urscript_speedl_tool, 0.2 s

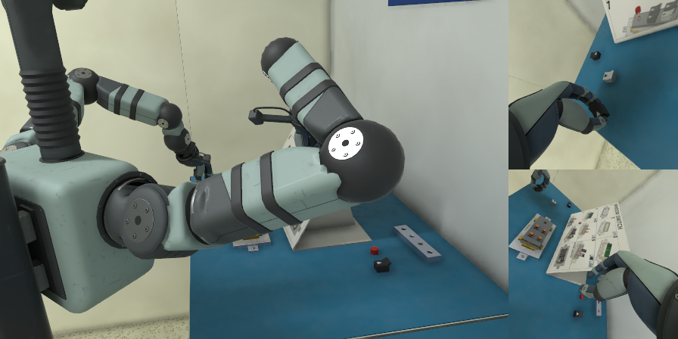R 89 285 769, 0 100 1, 29 -1 96, 8, tips 12 25 105, 13 54 105, 5 36 62, -8 34 55. L -179 472 1154, 0 100 0, -34 0 -94, 21, tips 13 -22 104, 20 -56 105, 5 -56 105, -8 -34 49. Base. Camera 517, -2 35 94, 100 6 0

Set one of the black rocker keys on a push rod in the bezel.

speedl(in_tool([0.002, -0.001, -0.001, 0.00, 0.00, 0.00]), a=5) # right
rq_move(230) # right
set_thumb([0.000, 0.000, 0.000]) # right
set_index([0.000, 0.000, 0.000]) # right
set_middle([0.000, 0.000, 0.000]) # right
set_ring([0.000, 0.000, 0.000]) # right
speedl(in_tool([0.044, 0.034, -0.093, 0.01, -0.02, 0.42]), a=5) # left
rq_move(234) # left
set_thumb([0.000, 0.000, 0.000]) # left
set_index([0.000, 0.000, 0.000]) # left
set_middle([0.000, 0.000, 0.000]) # left
set_ring([0.000, -0.005, -0.008]) # left
set_base([0.000, 0.000, 0.00])
